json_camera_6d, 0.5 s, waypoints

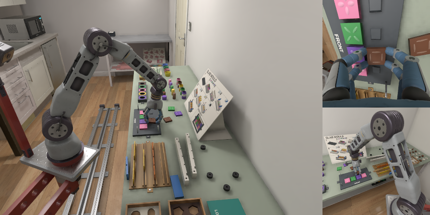R -55 75 1220, -16 86 49, 98 9 16, 40, tips 18 -28 146, 18 28 146, -18 28 146, -18 -28 146. Base. Camera 708, -1 -86 -50
{"arm": {"position": [-0.055, 0.075, 1.220], "rotation": [-0.096, -0.505, 0.858, 0.983, 0.087, 0.161], "gripper": 0.040, "thumb": [0.018, -0.028, 0.146], "index": [0.018, 0.028, 0.146], "middle": [-0.018, 0.028, 0.146], "ring": [-0.018, -0.028, 0.146]}, "base": [0.000, 0.000, 0.000]}

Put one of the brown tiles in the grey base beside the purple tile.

{"arm": {"position": [-0.055, 0.074, 1.219], "rotation": [-0.096, -0.505, 0.858, 0.983, 0.088, 0.161], "gripper": 0.044, "thumb": [0.018, -0.030, 0.147], "index": [0.018, 0.030, 0.146], "middle": [-0.018, 0.030, 0.146], "ring": [-0.018, -0.030, 0.146]}, "base": [0.000, 0.000, 0.000]}
